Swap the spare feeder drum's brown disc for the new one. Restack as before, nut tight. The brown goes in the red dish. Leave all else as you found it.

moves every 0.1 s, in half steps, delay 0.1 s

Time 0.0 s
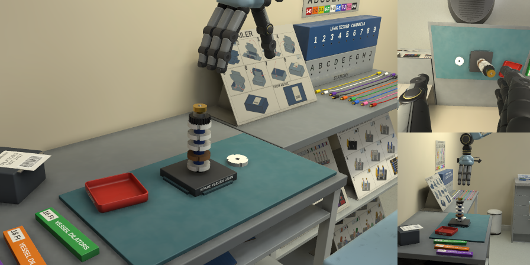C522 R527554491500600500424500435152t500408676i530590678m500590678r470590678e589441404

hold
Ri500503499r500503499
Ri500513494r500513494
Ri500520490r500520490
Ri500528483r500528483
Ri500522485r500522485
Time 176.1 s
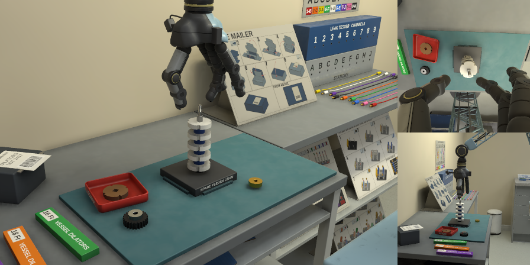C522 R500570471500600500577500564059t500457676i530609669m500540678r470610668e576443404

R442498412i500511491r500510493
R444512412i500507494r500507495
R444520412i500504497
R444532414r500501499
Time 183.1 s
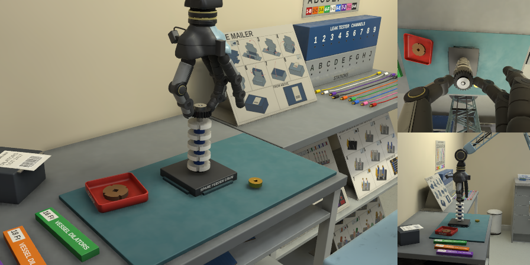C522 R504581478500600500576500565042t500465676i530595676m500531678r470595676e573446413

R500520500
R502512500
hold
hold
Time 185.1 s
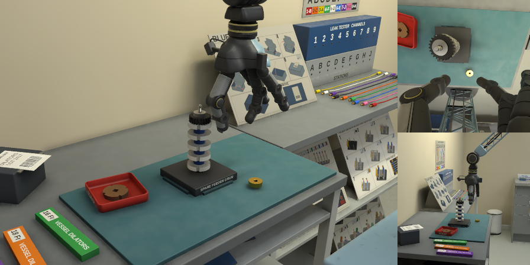C522 R528589471500600500576500565059t500458676i530624658m500540678r470623658e583442405

R537586489r500501499
R525582492
R514572495500500500500
R508558497
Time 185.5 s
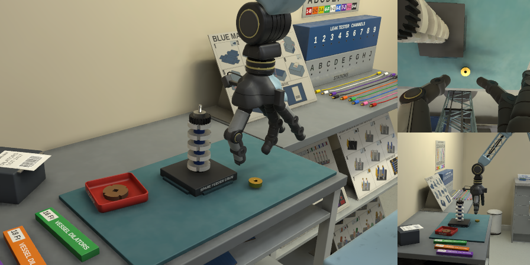C522 R535604468500600500576500564059t500458676i530624657m500540678r470624657e579445412

R504540498
R502526498
R502514500
hold
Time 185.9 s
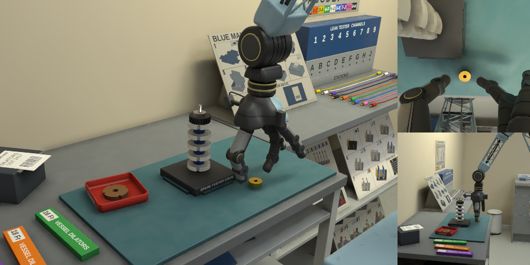C522 R536614468500600500576500565059t500458676i530624657m500540678r470624657e575448418

R500500500
hold
R500502500t500501500m500499500
R502512502t500505500m500495500
R502524504t500508500m500492500
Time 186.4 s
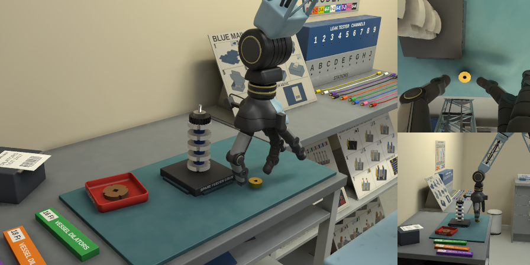C522 R536615468500600500576500564058t500458676i530624657m500540678r470624657e574448419

R502526504t500511500m500489500
R502520502t500512500m500489500
Rt500512500m500489500
Rt500512500m500489500
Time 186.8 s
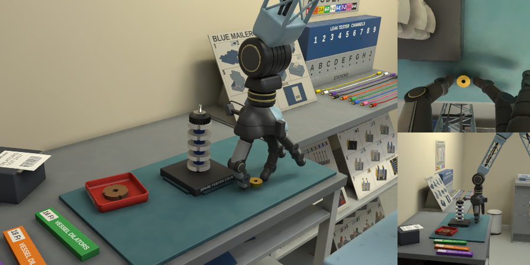C522 R537619469500600500576500565036t500469676i530624657m500528678r470624657e573450422

Rt500501500m500498500
Rt500506497i500497503m500490496r500496503
Rt500513494i500493506m500479491r500494505
R500500500t500518493m500473488r500492506
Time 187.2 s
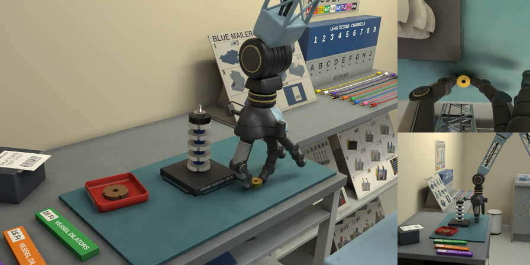C522 R537619469500600500576500564028t500473676i530624658m500524678r470624657e573450422

R502482500i500492506r500492506
R500460500t500518494i500492506m500474489r500492506
R500432500i500492506r500492505
R500414500i500492505r500492505e548468442
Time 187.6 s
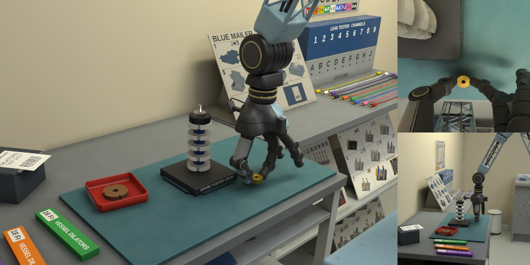C522 R537616469500600500577500564025t500474675i530615665m500522677r470614664e574449419

R498400500t500517494i500492505r500492505
R496400502500494500500i500493504r500494504
R492420503500466500500i500493504r500494504
R492444503498434498500i500494503r500493504
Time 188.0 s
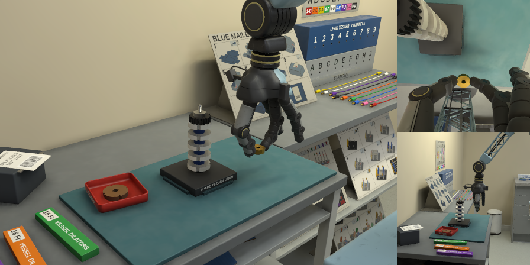C522 R536594469500600501574500567025t500474675i530604672m500522677r470604671e586441403

R489456505498416498500i500495502r500493504
R489458505498412500500i500496502r500493504
R486458503500414500500i500496502
R484460505500414500500
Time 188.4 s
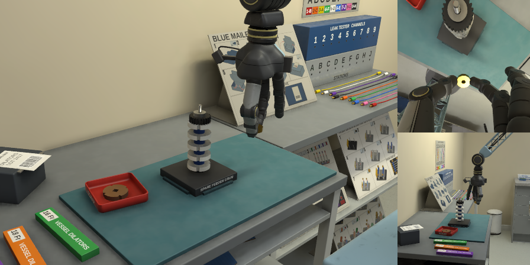C522 R534584469500600500523500597025t500474675i530598675m500522677r470597675e589440400

R479462506500414500500
R477464508500414500500
R475466508498414500500
R471468507498414500500
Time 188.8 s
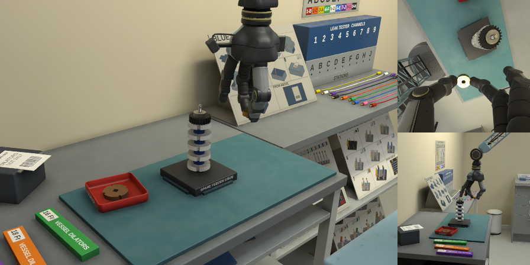C522 R530577471500600501468499595025t500474675i530596676m500522677r470595676e590440399

R467474509500414500500
R463478509500414500500
R461480508500416500500
R463482511500416500500
